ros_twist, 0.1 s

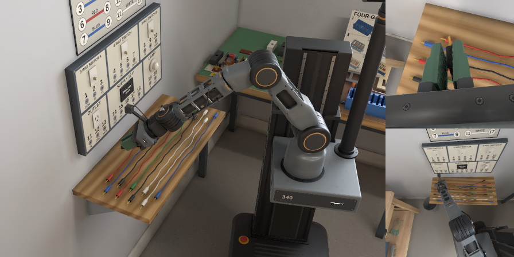R 179 -615 164, 9 -78 -62, -99 -13 3, 11. Base. Camera 1388 -236 1213, -78 -10 -62, -15 99 3

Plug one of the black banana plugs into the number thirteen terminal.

twist: {linear: {x: -0.089, y: 0.031, z: 0.041}, angular: {x: -0.18, y: -0.07, z: -0.58}}
gripper: {position: 0.000}
cmd_vel: {linear: {x: 0.000, y: 0.000}, angular: {z: 0.00}}
